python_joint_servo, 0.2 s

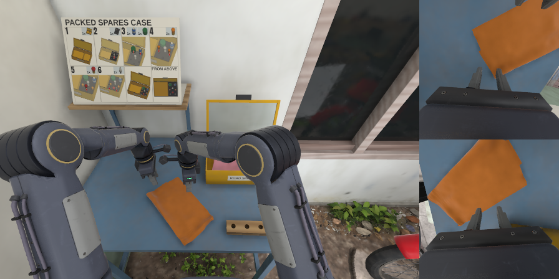R joints -37 57 -6 75 -7 61 -63, 476 88 81, -7 6 -100, 98 19 -5, 34. L joints -3 37 -8 89 -12 56 -76, 508 233 77, -4 -9 -99, -98 -19 6, 31. Torso joints 475. Base. Head 0 41. Camera 58 1 697, 75 0 -66, 0 -100 0
right.servo_j([-0.650, 0.987, -0.109, 1.317, -0.125, 1.057, -1.095])
right.gripper.move(0.034)
left.servo_j([-0.052, 0.649, -0.148, 1.554, -0.209, 0.977, -1.318])
left.gripper.move(0.031)
torso.move(0.475)
base.move(0.000, 0.000, 0.000)
head.move(0.001, 0.722)

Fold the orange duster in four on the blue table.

right.servo_j([-0.667, 0.934, -0.144, 1.417, -0.094, 1.005, -0.998])
right.gripper.move(0.031)
left.servo_j([-0.048, 0.674, -0.118, 1.519, -0.229, 1.005, -1.409])
